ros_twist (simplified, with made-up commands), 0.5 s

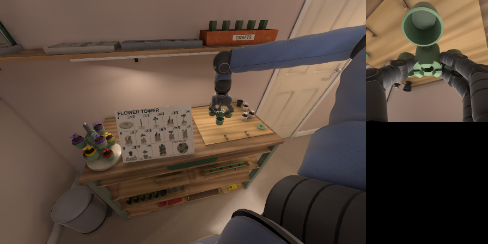R 642 -551 178, 26 -36 -90, 76 65 -4, 39, tips 0 -32 176, 15 30 178, -15 30 178. Base. Head -25 39. Camera 132 -44 647, 70 -32 -63, -42 -91 0

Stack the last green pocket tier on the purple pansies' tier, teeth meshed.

twist: {linear: {x: -0.138, y: 0.184, z: 0.072}, angular: {x: 0.02, y: 0.04, z: 0.01}}
gripper: {position: 0.024}
thumb: {thumb_x: 0.000, thumb_y: 0.000, thumb_z: 0.000}
index: {index_x: 0.000, index_y: 0.000, index_z: 0.000}
middle: {middle_x: 0.000, middle_y: 0.000, middle_z: 0.000}
cmd_vel: {linear: {x: 0.000, y: 0.000}, angular: {z: 0.000}}
head: {pan: 0.00, tilt: 0.00}
